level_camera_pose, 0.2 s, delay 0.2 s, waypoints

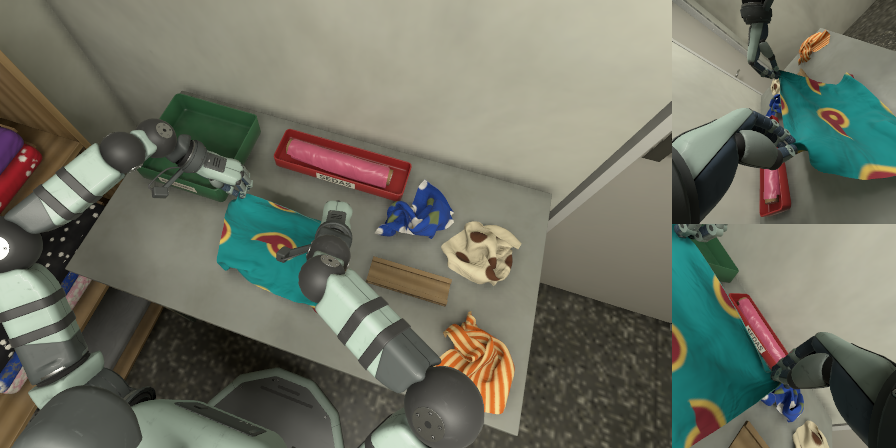R -11 756 339, 3 99 16, 13 -17 98, 0, tips 11 37 105, 15 44 106, 3 42 106, -10 39 102. L -220 754 416, 9 100 0, -99 9 9, 0, tips 13 -37 103, 18 -49 105, 3 -47 104, -11 -44 102. Base. Camera 957, -1 91 41, 100 1 0
R497689335503599516513483598000t500500500i500500500m500500500r500500500 L445689354509600500401509509000t500500500i500500500m500500500r500500500 B500500500

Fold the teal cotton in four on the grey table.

R500694342503598520514480597000t503518492i501488495m501494496 L447694362511599500401511509001t500492497i499508497m500501500
